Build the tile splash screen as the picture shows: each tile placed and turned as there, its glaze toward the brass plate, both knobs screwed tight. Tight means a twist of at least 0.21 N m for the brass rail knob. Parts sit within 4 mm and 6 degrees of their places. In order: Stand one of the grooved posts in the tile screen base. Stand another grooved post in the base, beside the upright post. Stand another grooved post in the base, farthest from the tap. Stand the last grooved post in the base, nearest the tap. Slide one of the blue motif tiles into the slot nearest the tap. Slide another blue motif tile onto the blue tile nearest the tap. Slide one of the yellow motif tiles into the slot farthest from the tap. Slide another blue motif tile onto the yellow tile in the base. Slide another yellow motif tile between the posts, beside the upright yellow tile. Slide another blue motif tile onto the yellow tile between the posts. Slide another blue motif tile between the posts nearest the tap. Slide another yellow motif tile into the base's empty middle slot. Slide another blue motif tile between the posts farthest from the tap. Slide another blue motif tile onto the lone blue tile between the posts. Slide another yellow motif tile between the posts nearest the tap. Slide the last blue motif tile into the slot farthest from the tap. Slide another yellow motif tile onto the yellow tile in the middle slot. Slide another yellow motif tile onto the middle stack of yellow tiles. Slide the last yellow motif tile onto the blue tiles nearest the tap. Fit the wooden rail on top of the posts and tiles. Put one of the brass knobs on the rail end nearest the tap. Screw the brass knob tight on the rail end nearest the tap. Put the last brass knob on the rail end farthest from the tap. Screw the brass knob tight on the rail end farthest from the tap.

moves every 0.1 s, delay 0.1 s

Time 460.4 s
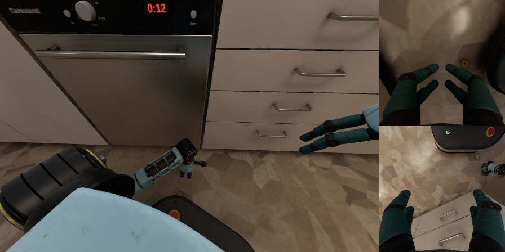C549 R579557278500600500415500553112t519434631i519566631m481566631r481434631e610511210 L500667317500600501481501402011t518514631i519487631m481486631r481514631e437618274 E532549

hold
hold
hold
hold
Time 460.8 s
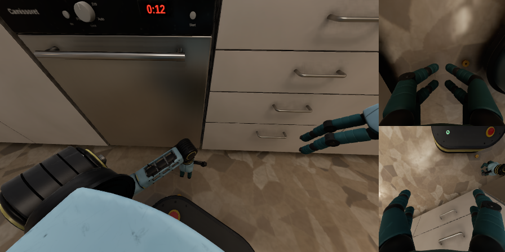C549 R579557278500600500415500553112t519434631i519566631m481566631r481434631e610511209 L500667316500600500481500402011t518514631i519487631m481486631r481514631e437618273 E532549

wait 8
B499500500
B491498500
B477495500
B462491500
